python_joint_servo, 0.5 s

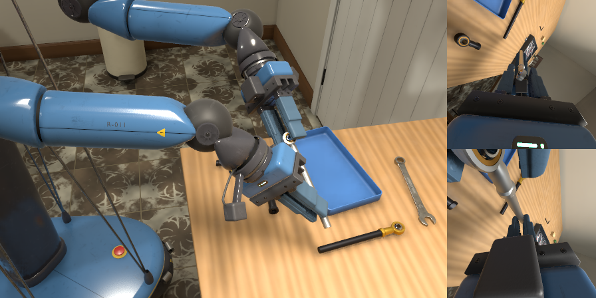R joints -31 21 63 -21 -36 -61, 654 79 106, 75 21 -63, 62 14 78, 11. L joints 13 -1 94 57 -58 -140, 572 163 157, 69 -58 -44, 53 -1 85, 32. Torso joints 780. Camera 715 -350 627, -34 64 -69, 88 47 0
right.servo_j([-0.549, 0.367, 1.095, -0.371, -0.626, -1.059])
right.gripper.move(0.011)
left.servo_j([0.220, -0.026, 1.634, 0.998, -1.014, -2.441])
left.gripper.move(0.032)
torso.move(0.780)

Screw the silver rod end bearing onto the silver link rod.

right.servo_j([-0.548, 0.366, 1.099, -0.368, -0.627, -1.060])
right.gripper.move(0.000)
left.servo_j([0.213, -0.023, 1.629, 0.995, -1.007, -1.252])
